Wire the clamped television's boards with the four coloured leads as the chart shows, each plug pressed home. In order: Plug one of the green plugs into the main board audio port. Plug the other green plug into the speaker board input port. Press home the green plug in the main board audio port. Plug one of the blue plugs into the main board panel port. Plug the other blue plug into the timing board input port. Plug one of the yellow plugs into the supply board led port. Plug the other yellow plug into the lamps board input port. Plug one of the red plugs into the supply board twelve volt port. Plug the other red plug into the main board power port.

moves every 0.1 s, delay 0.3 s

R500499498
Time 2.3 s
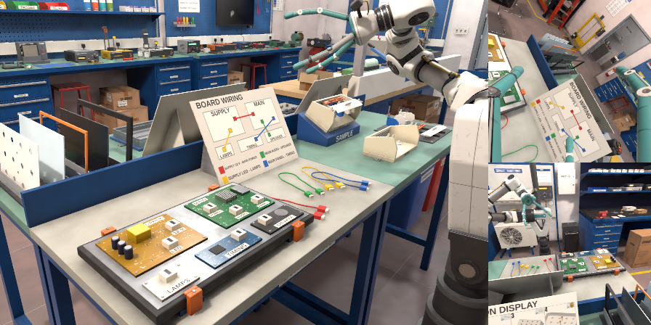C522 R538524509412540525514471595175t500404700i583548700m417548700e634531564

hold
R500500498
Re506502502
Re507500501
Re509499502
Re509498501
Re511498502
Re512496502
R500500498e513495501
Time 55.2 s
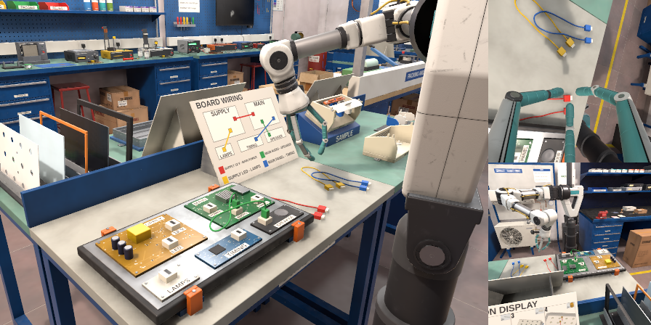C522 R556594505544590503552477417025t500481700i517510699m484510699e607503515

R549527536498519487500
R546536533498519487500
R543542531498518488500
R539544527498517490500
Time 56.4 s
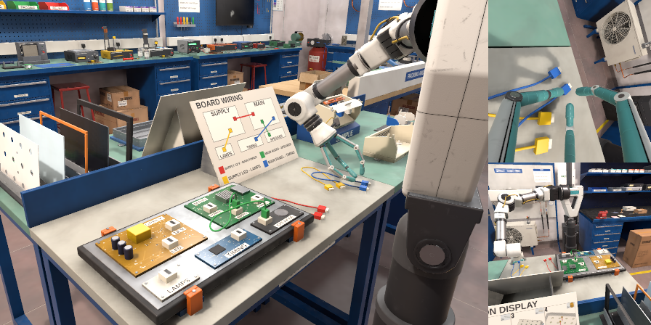C522 R595622529565570470496464407025t500481700i517510699m484510699e607512515

hold
hold
R503500498
R506502497
R511505495
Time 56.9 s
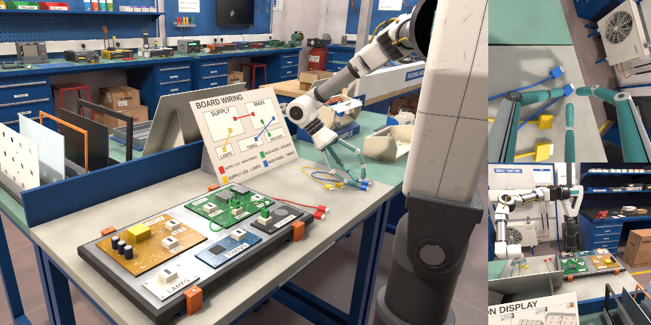C522 R596624529565570471496464407025t500481700i517510699m484510699e607513515

R513507494
R512508494
R510508495
R507506496
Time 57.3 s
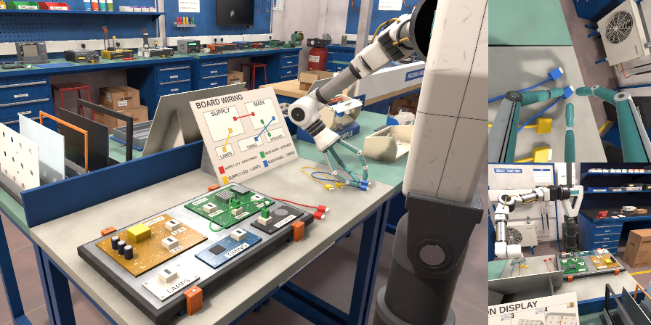C522 R598625528565570471496464407025t500481700i517510699m484510699e608513515

R505505497
hold
hold
hold
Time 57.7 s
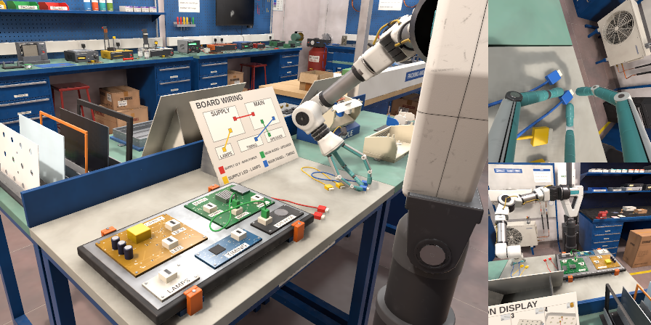C522 R601628527565570471496464407024t500482699i517510699m484510699e609513514

Rt500500501i499499500m501499500
Rt500511497i485491495m514491495
Rt500522492i472484488m528483488
Rt500526489i468482484m533480483
Rt500517493i487492494m520482489
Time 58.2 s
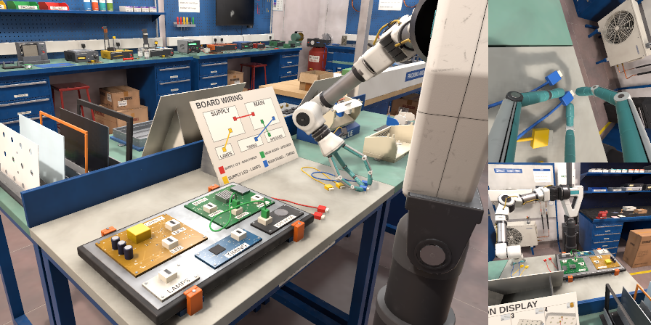C522 R602628527565570471496465406021t500484699i516509699m485509699e609514514

Rt500508498i499499500m510486495
Rt500506498i501500501m508487495
Ri502501501
Rt500503499i506504503m504489497
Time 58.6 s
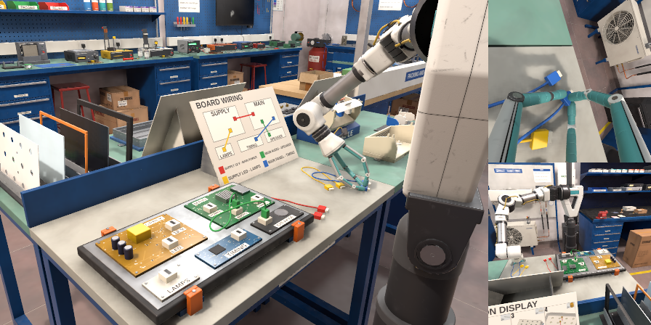C522 R602629527565570471496465407007t500488697i503502694m489510698e609514514

R500497498t500502500i508505504m501491499
R500495498t500502500i504502502m501493499
R501493499t500503499
R501491499t500504499m503496499
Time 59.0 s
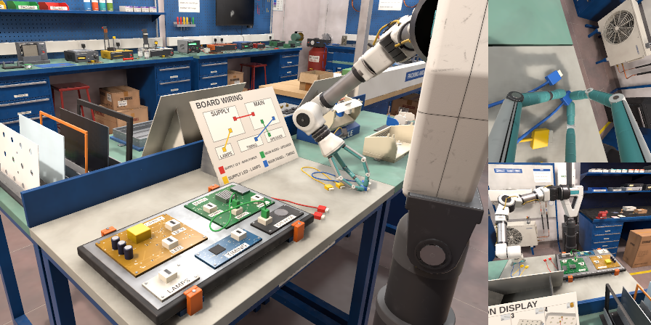C522 R602629527565570471496464407014t500485698i509505697m487508699e609514514

R501489498t500503499m502497499
R500490498
Ri501501500
Rm503496498
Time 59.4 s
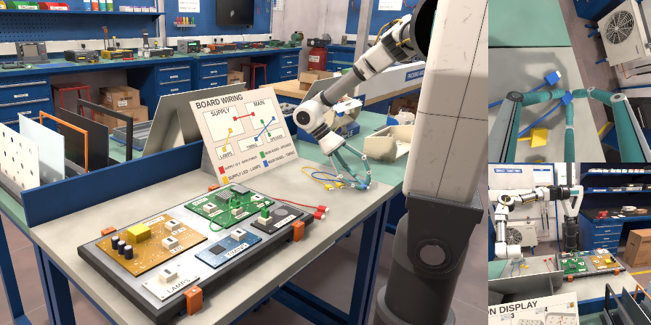C522 R602627527565570471496464407016t500484699i510506698m486508699e610513514

R501497499t500504499i499500500m505495498
Rt500505499i497498499m506495498
Rt500506499i496498499m507494498
Rm506494498
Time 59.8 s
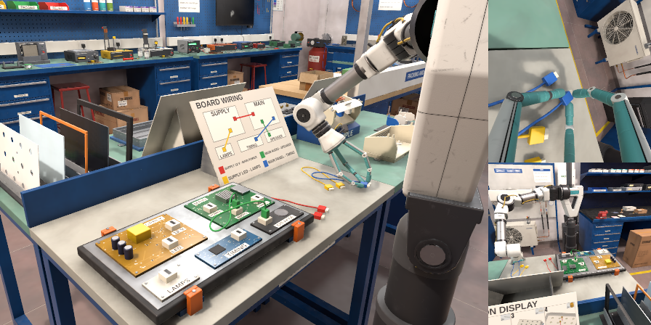C522 R601625527565570471496464407016t500484699i510506698m486508699e611512514

Rt500504499i501500500m504494498
R500497498t500507498i498498499m508492497
R501495498500499501500t500511496i492495496m514488494
R502491498501499503500t500512495i491495496m515488493
R503487499502499505500t500513495i493496497m515486493
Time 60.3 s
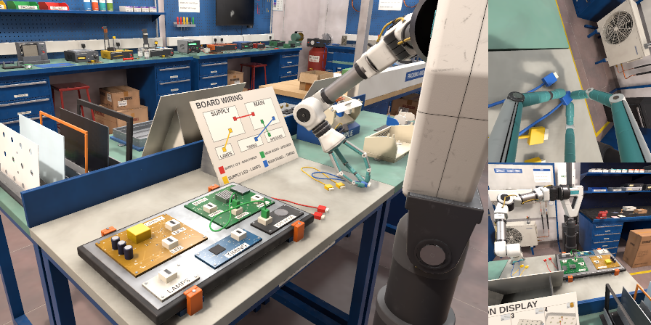C522 R602625527565570471496464407013t500485699i508504697m487508699e611512514

R504481499503499507500t500514496i494496498m516484492
R506476499504498509500t500517495i490494496m520481490
R507469499505498512500t500520493i487493494m523479488
R508463500506497514500
